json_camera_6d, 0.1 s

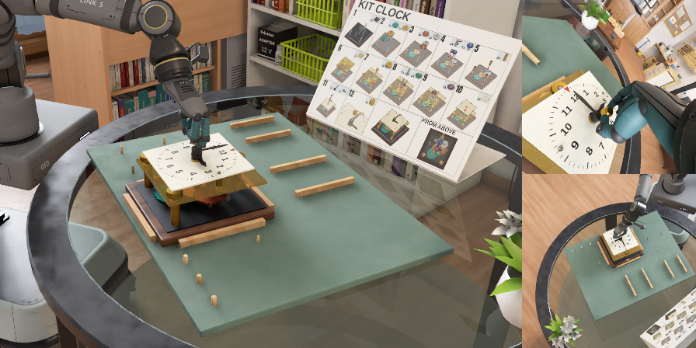R -113 -49 1131, -3 87 49, 50 44 -75, 5, tips 15 26 90, 15 49 91, 6 37 55. Base. Camera 649, 3 -87 -49
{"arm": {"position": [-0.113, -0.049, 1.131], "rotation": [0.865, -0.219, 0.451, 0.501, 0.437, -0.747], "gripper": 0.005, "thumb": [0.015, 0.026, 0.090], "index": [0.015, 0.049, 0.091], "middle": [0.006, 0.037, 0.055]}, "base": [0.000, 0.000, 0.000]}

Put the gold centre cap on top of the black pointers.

{"arm": {"position": [-0.114, -0.046, 1.133], "rotation": [0.865, -0.219, 0.451, 0.500, 0.437, -0.747], "gripper": 0.000, "thumb": [0.015, 0.029, 0.089], "index": [0.016, 0.046, 0.090], "middle": [0.006, 0.037, 0.055]}, "base": [0.000, 0.000, 0.000]}
